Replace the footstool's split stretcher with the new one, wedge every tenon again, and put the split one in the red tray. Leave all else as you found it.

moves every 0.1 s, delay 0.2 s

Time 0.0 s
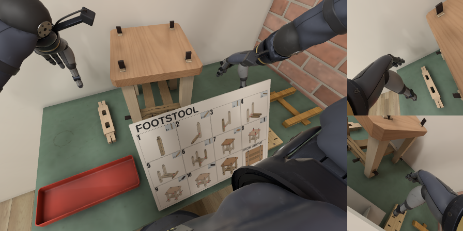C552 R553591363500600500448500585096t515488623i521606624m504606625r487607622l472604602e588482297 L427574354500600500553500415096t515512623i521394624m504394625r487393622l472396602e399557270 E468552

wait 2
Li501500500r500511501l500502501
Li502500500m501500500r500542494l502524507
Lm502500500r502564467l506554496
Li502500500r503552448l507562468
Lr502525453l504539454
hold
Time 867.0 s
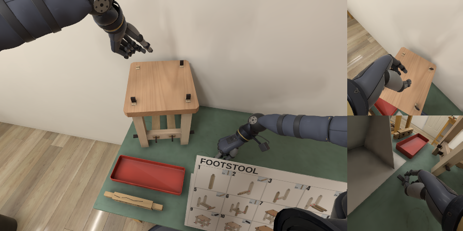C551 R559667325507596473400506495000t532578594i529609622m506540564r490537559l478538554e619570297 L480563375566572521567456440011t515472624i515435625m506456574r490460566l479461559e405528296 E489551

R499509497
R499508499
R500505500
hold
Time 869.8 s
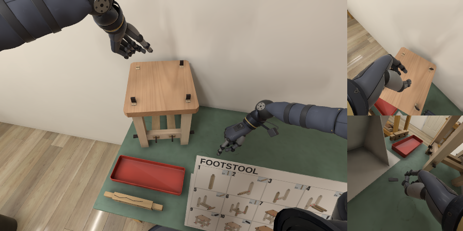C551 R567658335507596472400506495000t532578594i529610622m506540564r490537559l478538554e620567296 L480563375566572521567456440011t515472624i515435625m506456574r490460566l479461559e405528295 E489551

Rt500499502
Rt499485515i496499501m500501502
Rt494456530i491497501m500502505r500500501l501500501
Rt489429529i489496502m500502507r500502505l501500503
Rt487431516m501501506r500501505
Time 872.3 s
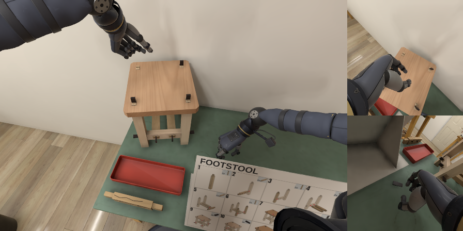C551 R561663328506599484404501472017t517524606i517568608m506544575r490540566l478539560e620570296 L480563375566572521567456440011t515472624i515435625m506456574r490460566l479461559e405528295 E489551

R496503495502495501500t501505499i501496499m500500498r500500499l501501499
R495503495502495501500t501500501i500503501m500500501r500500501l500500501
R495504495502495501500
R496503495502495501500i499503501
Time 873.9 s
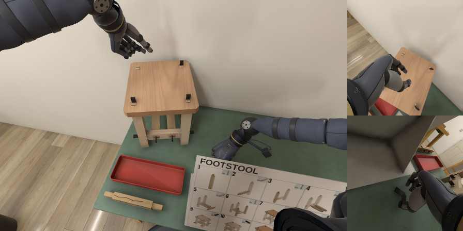C551 R554668322502600497414500449014t518526607i517568608m506544574r490540566l479539560e618572297 L480563375566572521567456440011t515472624i515435625m506456574r490460566l479461559e405528295 E489551

R499513500500499500500
R499511500
R500509500
R500507500
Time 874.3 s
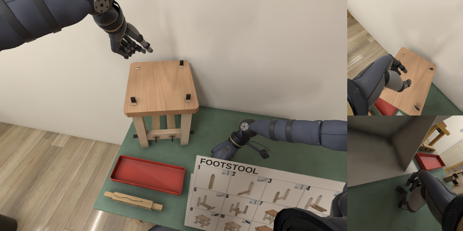C551 R554672322502600497414500449014t518526607i517568608m506544574r490540566l479539560e617574297 L480563375566572521567456440011t515472624i515435625m506456574r490460566l479461559e405528295 E489551

hold
R500501500
hold
hold
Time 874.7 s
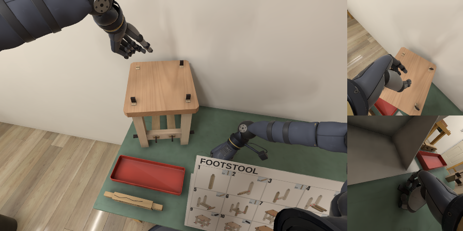C551 R554674322502600497414500449014t518526607i517568608m506544574r490540566l479539560e616576298 L480563375566572521567456440011t515472624i515435625m506456574r490460566l479461559e405528295 E489551

hold
hold
R500501500
hold
R500501500
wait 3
Rt500505500i501496501
R500501500
Ri500495501
Ri500495500
Rt500501500i500495500
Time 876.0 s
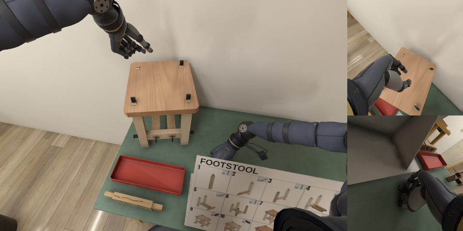C551 R554675322502600497414500449010t518529607i518565608m506544574r490540566l479539560e616576298 L480563375566572521567456440011t515472624i515435625m506456574r490460566l479461559e405528296 E489551

Rt500501500i501495500
Rt500502500i501495500
Rt500503500
Rt500500499i500499500
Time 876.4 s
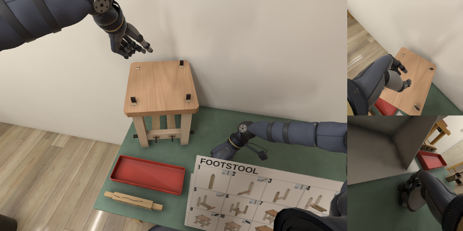C551 R554675322502600497414500449005t518532607i518560608m506543574r490540566l479539560e616576298 L480563375566572521567456440011t515472624i515435625m506456574r490460566l479461559e405528296 E489551

Rt500502498i500498498m500500498r500500498l500501498
R501501500t500503498i500497498m500500497r500500497l501500497
Rt500504499i500496499m500500497
Rm500500497r500500497l501501497
Rm500500497r500500497l500500498
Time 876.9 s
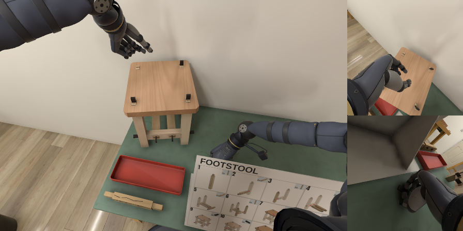C551 R554675322502600497414500449004t517533606i518559607m506544572r490540564l479539557e616576298 L480563375566572521567456440011t515472624i515435625m506456574r490460566l479461559e405528295 E489551

Ri501496498m500500497l500500498
R500501500m500500497r500500497l500500498
hold
Rm500500497r500501498l500501498
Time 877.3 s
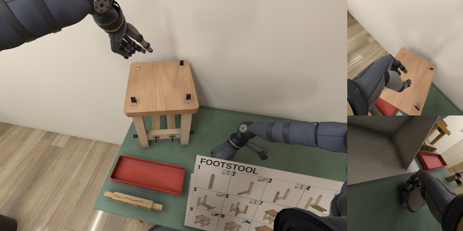C551 R554674322502600497414500449004t517533607i518559608m506544568r490540561l479539555e616576298 L480563375566572521567456440011t515472624i515435625m506456574r490460566l479461559e405528296 E489551

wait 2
R500497500m500501499r499501499l500501499
R500493499
R500490500
R500490500
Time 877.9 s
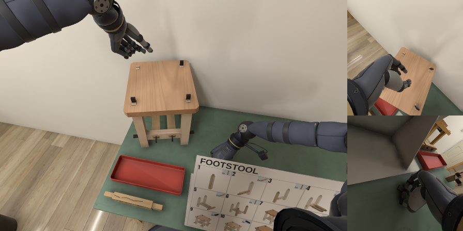C551 R554674322502600497414500449004t517533607i519559608m506544565r490541558l478541552e616575297 L480563375566572521567456440011t515472624i515435625m506456574r490460566l479461559e405528295 E489551

R500490500
R500490500
R500490500
R499491500
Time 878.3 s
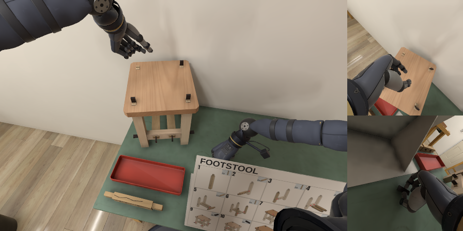C551 R554670322502600498414500449004t517533607i519559608m506545564r490542558l478541552e618574297 L480563375566572521567456440011t515472624i515435625m506456574r490460566l479461559e405528295 E489551

hold
hold
hold
R499490509498507500500
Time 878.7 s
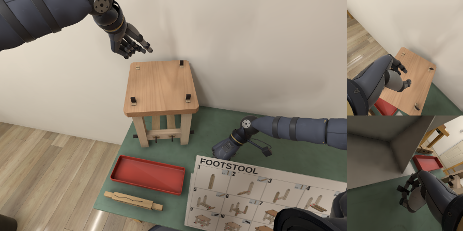C551 R554667322502600498414500449004t517533607i519559608m506545564r490542558l478541552e619572296 L480563375566572521567456440011t515472624i515435625m506456574r490460566l479461559e405528295 E489551

R497479518497514500500
R495473523496517500500
R494473523496517500500
R495472523496517500500
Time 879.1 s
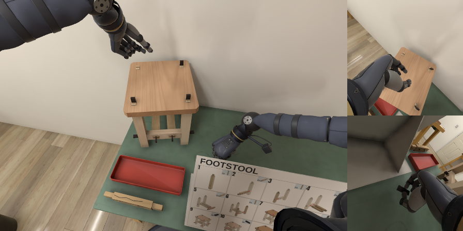C551 R553662326502600495409499458004t517533607i519559608m506545564r490542558l478541552e619571296 L480563375566572521567456440011t515472624i515435625m506456574r490460566l479461559e405528295 E489551

R495472523496517500500
R494472522495517500500e501487504
R494471521495517501500
R494471521495517501500
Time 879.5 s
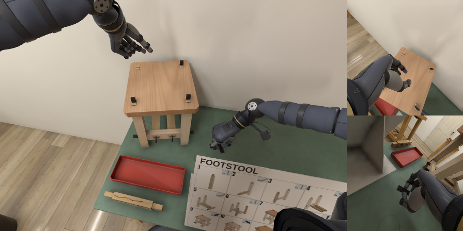C551 R551651335500599489402498482004t517533607i519559608m506545564r490542558l478541552e620567296 L480563375566572521567456440011t515472624i515435625m506456574r490460566l479461559e405528295 E489551

R493471520495517501500
R493470520495517501500
R493470519495516501500
R493470519495516502500
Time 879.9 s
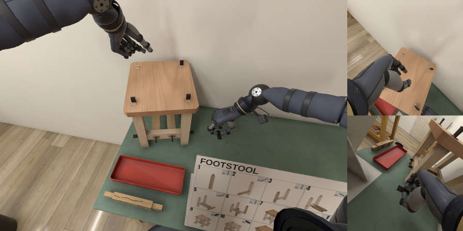C551 R548638344495598482400496507004t517533607i519559608m506545564r490542558l478541552e621562298 L480563375566572521567456440011t515472624i515435625m506456574r490460566l479461559e405528295 E489551

R493470519494516502500
R493470518494517502500
R492470518495517503500
R491470518496516503500e500489502
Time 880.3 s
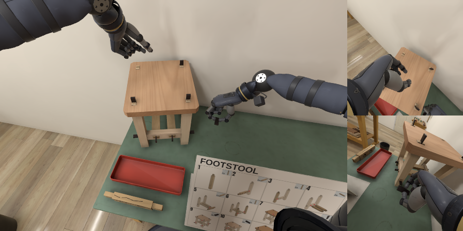C551 R545625352487596476405495531004t517533607i519559608m506545564r490542558l478541552e621559299 L480563375566572521567456440011t515472624i515435625m506456574r490460566l479461559e405528295 E489551

R490470517496516503500e500488502
R489470516496517503500e499488503
R489471515497517504500
R488471515498517505500
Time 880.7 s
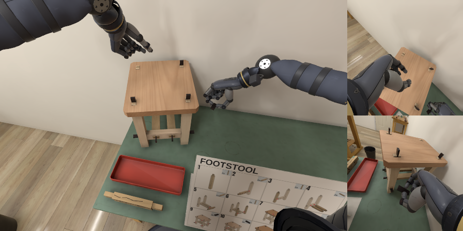C551 R540610361476593474418495557004t517533607i519559608m506545564r490542558l478541552e620553300 L480563375566572521567456440011t515472624i515435625m506456574r490460566l479461559e405528295 E489551

R487472515499518504500
R485473513500518504500
R484475511502518505500
R484479510502518505500
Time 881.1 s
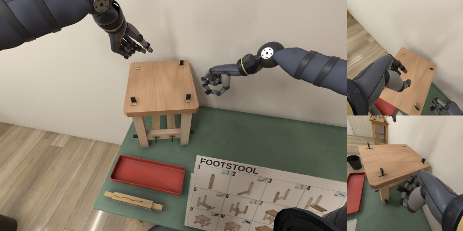C551 R535600367465591478433492574004t517533607i519559608m506545564r490542558l478541552e620551300 L480563375566572521567456440011t515472624i515435625m506456574r490460566l479461559e405528295 E489551

R483481508502518506500
R481484506502518507500
R480487504502517507500
R480490503502517508500e496496505
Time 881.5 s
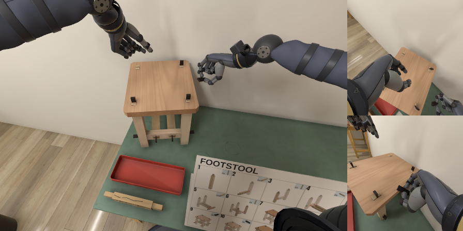C551 R528590372454588491455486588004t517533607i519559608m506545564r490542558l478541552e620547301 L480563375566572521567456440011t515472624i515435625m506456574r490460566l479461559e405528295 E489551

R480492502502517510500
R480493501502516511500
R481495501501515511500 L501500500
R481496500501515511500 L503502499
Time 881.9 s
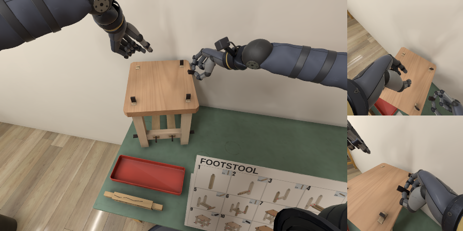C551 R519585374444582506481480596004t517533607i519559608m506545564r490542558l478541552e618546303 L480563375566572521567456440011t515472624i515435625m506456574r490460566l479461559e405528295 E489551

R481497500501515512500 L506504499
R481498499502515513500 L507505498
R482499499502515513500 L507505498
R482500498502514513500 L507505498
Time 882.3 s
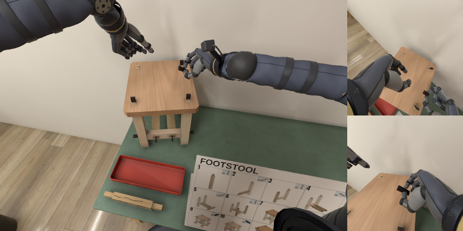C551 R510583374434572521505477597004t517533607i519559608m506545564r490542558l478541552e615553307 L481564375566572521567456440011t515472624i515435625m506456574r490460566l479461559e406528296 E489551

R481500497503514513500e479521513 L507505498
R482501497503514513500 L507505498
R482501497503514513500 L506505498
R482501497503514512500 L504503499500501500500
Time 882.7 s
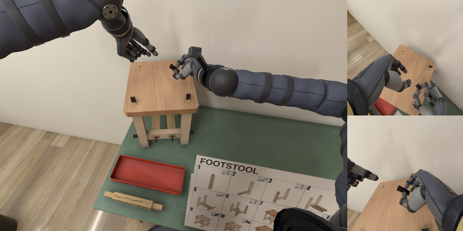C551 R503582374428558538530477593004t517533607i519559608m506545564r490542558l478541552e607562311 L484566374566572521567456440011t515472624i515435625m506456574r490460566l479461559e407529297 E489551

R483501497503513511500t501503498r500501500
R489501498502508507500
R496501499501503503500
hold
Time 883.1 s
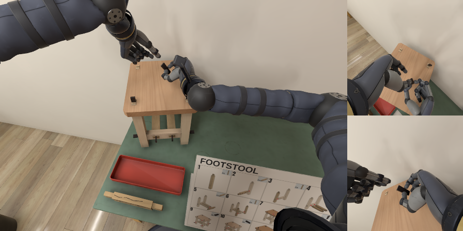C551 R495582374428543554552481583004t517533607i519559608m506545564r490542558l478541552e596573316 L486567373566572521566456439011t515472624i515435625m506456574r490460566l479461559e408530297 E489551

R501500500
hold
hold
R499500500
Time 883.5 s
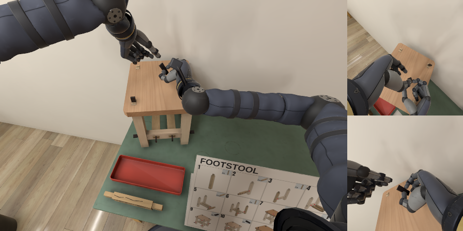C551 R494582374428540557554481582004t518533607i519559608m506545564r490542558l478541552e594574317 L486567373566572521566456439011t515472624i515435625m506456574r490460566l479461559e408530297 E489551

hold
hold
hold
L503507501497500499500e503501502
L506513501494501498500e507504505
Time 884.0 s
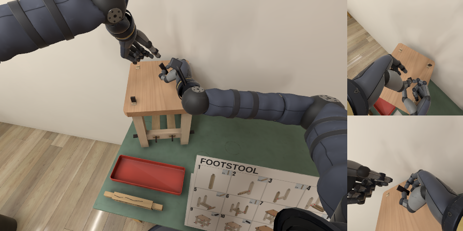C551 R494582374428540557554481582004t518533607i519559608m506545564r490542558l478541552e594574317 L486567373566572521566456439011t515472624i515435625m506456574r490460566l479461559e408530297 E489551

L508515502494501498500e509506506
R500500500 L507514501495501498500
L506512500497501499500
L505508499
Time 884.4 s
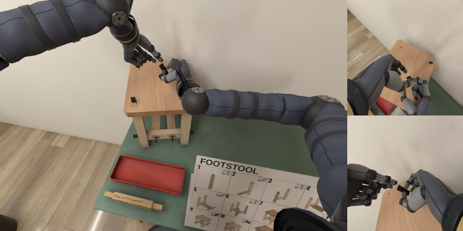C551 R494582374428540557554481582004t518533607i519559608m506545564r490542558l478541552e594574317 L489572374568571515564450442011t515472624i515435625m506456574r490460566l479461559e411532299 E489551

L505507498
L505506497
L503504498
hold
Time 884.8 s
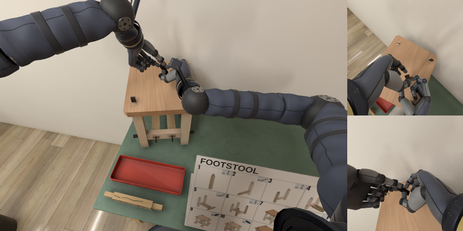C551 R494582374428540557554481582004t518533607i519559608m506545564r490542558l478541552e594574317 L491576373569571513564449443011t515472624i515435625m506456574r490460566l479461559e412533300 E489551

L500500500499500500500
hold
L500500500
Lt500497500i500504500
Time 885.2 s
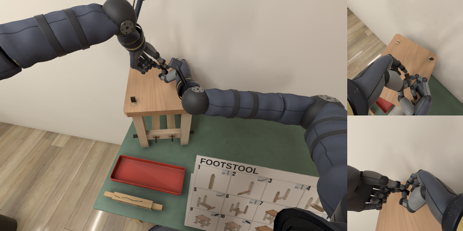C551 R494582374428540557554481582004t518533607i519559608m506545564r490542558l478541552e594574317 L491577373569571513564448443011t515472624i515435625m506456574r490460566l479461559e412534300 E489551

Lt500496500
Li500505500
Lt500497500i501505500
Lt500497500i501505500
Lt500497500i501505500
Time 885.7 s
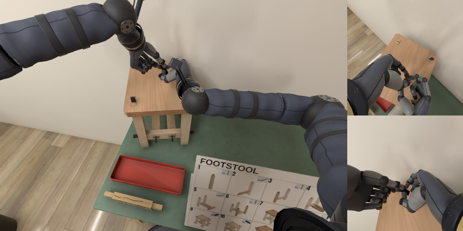C551 R494582374428540557554481582004t518533607i519559608m506545564r490542558l478541552e594574317 L491577373569571512564448443006t515469624i515439625m506456574r490460566l479461559e413534300 E489551

Lt500497500i500505500
Lt500497500i500505500
Lt500497500i500502500
Lt500496500i500500499
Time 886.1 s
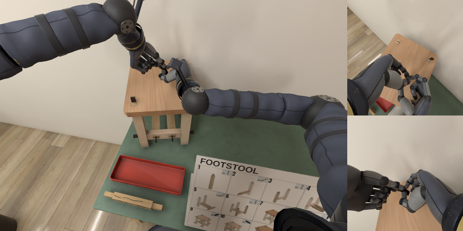C551 R494582374428540557554481582004t518533607i519559608m506545564r490542558l478541552e594574317 L491577373569571512564448443000t515465624i516444626m506456574r490460566l479461559e413534300 E489551

Lt500498499i501505498
Lt500495498i502510497m500500498r500499498l500499498
Lt500492497i502514496m500500497r500500497l501500497
Li502512496m500500497l501500497
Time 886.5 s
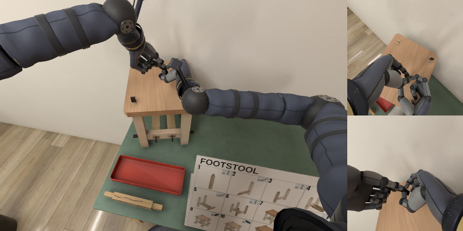C551 R494582373428540557554481582004t518533607i519559608m506545564r490542558l478541552e594574317 L491577373569571512564448443000t515463624i516445626m506456574r490460566l479461559e413534300 E489551

Lt501491497m500500497r500500497l501500497
Li502510496m500500497r500500497
Lm500500497l500500498
Lm500500497r500500497l500500498
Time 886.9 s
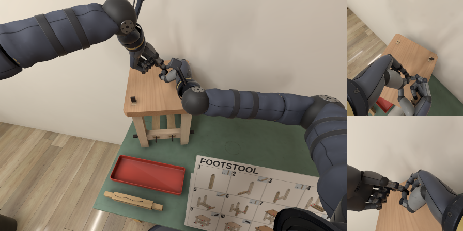C551 R494582373428540557554481582004t518533607i519559607m506545564r490542558l478541552e594574317 L491577373569571512564448443000t515464624i517448626m506456571r490460562l479461556e413534300 E489551

hold
Lm500500497r500499497l500499498
hold
Lm500500497l500499498
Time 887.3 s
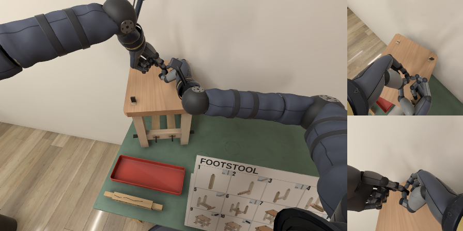C551 R494582373428540557554481582004t518533607i519559607m506545564r490542558l478541552e594574317 L491577373569571512564448443000t515463624i517447626m506456567r491460559l479461554e413534300 E489551

Lm500500497r499499499l500499499
hold
hold
Rt499502499i500498499 Lm500499499r500499499l500499499
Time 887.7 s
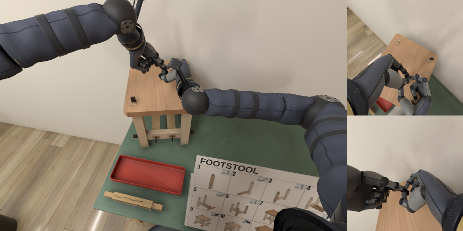C551 R494582373428540557554481582004t518533607i519559607m506545564r490542558l478541552e594574317 L491577373569571512564448443000t515463624i517447626m506456564r490459557l479460552e413534300 E489551

Rt499500500i500499500
Rt500498500i500501500
Rt500497500i500503500
Rt500495500i499505500
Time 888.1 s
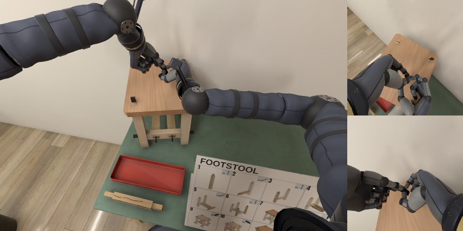C551 R494582373428540557554481582004t518532607i518559607m506545564r490542558l478541552e594574317 L491577373569571512564448443000t515463624i517447626m506455562r490458556l478458551e413534300 E489551

Rt500492500i499509500m500499502r500500502l500500502
Rt499494500i499508500m500499505r500500503l501498503
Rm500499507r500500504l501498503 L500500500
Rm500500506r500498506l500499502
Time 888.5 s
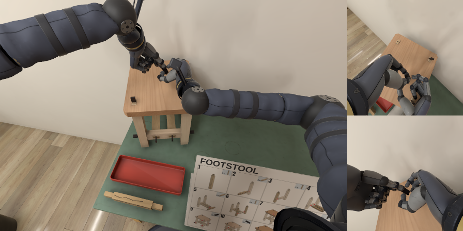C551 R494582374428540557554481582014t518526607i518566607m506544565r490542559l478541553e594574317 L491577373569571512564448443000t515464624i517448625m506455562r490458556l478458551e413534300 E489551

Rm500500505r500498504l500500502 Lt502491497i501509497r500499500
Rr500498503l500500502
Rr500500502
Rm500500501l500500502
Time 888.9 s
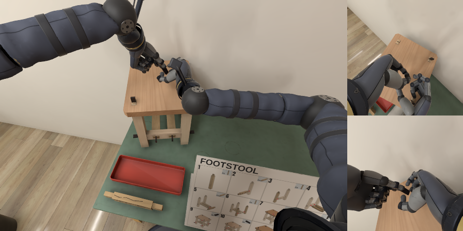C551 R494582374428540557554481582018t517524607i517569607m506543573r490540564l478540556e594574317 L491577373569571512564448443000t515463624i517447626m506455562r490457556l478458551e413534300 E489551

hold
Rl500500502
Rl501500501
L499499500
Rl501500501 L495498503
L491497507
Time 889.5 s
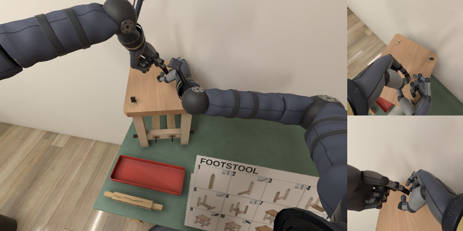C551 R494582374428540557554481582018t517524607i517569607m506543574r490540566l478539559e594574317 L491577373569571512564448443000t516463624i516447626m506455562r490457556l478458551e413534300 E489551

L488497510501502502500
L487498512503504503500
L486500515505508506500
L486502517507511508500
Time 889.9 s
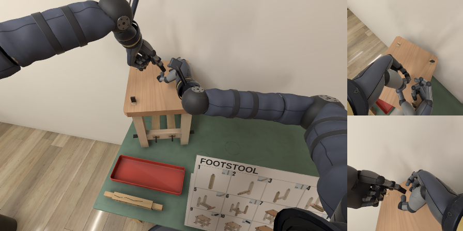C551 R494582374428540557554481582018t517524607i517569607m506543574r490540566l479539560e594574317 L488576376568572512564449442000t516463624i516447626m506455562r490457556l478458551e412534300 E489551

L486502518508513510500
L486503518508513510500
L486502517508513509500e501499501
L486503517508513509500
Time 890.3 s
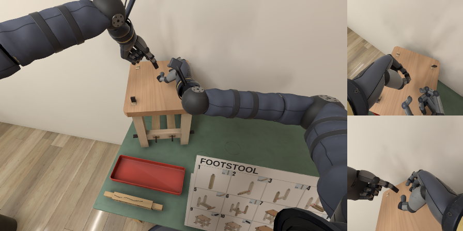C551 R494582374428540557554481582018t517524607i517569607m506543574r490540566l479539560e594574317 L482577383562578509559462429000t516463624i516447626m506455562r490457556l478458551e412535300 E489551

L486502517508514510500
L486504517507514510500
L486503518507513509500
L486503518508513509500
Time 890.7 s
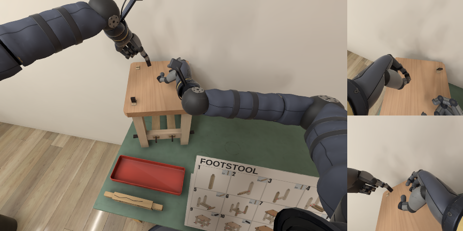C551 R494582374428540557554481582018t517524607i517569607m506543574r490540566l479539560e594575317 L475579390552585507547478414000t516463624i516447626m506455562r490457556l478458551e413536301 E489551

L486503517508513510500
L486503517508513510500
L487503516508512509500
L489505514507510509500
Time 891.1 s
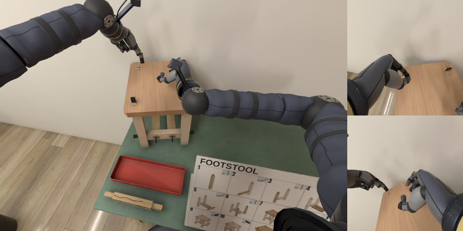C551 R494582373428540557554481582018t517524607i517569607m506543574r490540566l479539560e594575317 L469580398540591507531493405000t516463624i516447626m506455562r490457556l478458551e414538302 E489551

L495511508504506509500
L501516503501503508500
L503512500500501505500
hold
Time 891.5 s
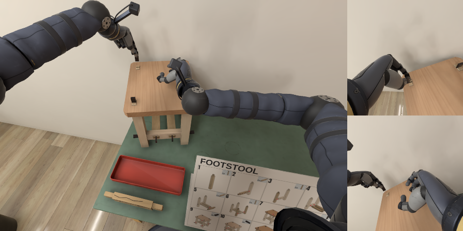C551 R494582373428540557554481582018t517524607i517569607m506543574r490540566l479539560e594575317 L464583403529595510517505402000t516463624i516447626m506455562r490457556l478458551e416541303 E489551

L500500499501499501500
hold
hold
R500500500
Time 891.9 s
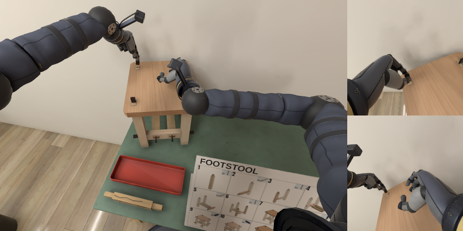C551 R494582373428540557554481582018t517524607i517569607m506543574r490540566l479539560e593575317 L465586404524597510516506401000t516463624i516447626m506455562r490457556l478458551e418542303 E489551

L499502501500501500500
L499504500501501500500
L499505500501501500500e498501499
L499505500501501500500e498501499
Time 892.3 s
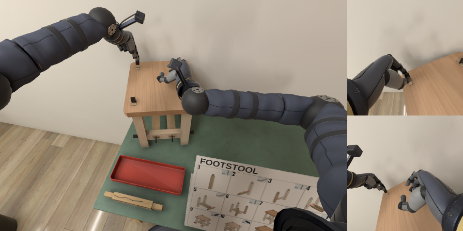C551 R494582374428540557554481582018t517524607i517569607m506543574r490540566l479539560e593575317 L464587404524597510515507401000t516463624i516447626m506455562r490457556l478458551e417542303 E489551

L500504500501501500500e499501500
L500504500e498501498
L500504500
L500503500
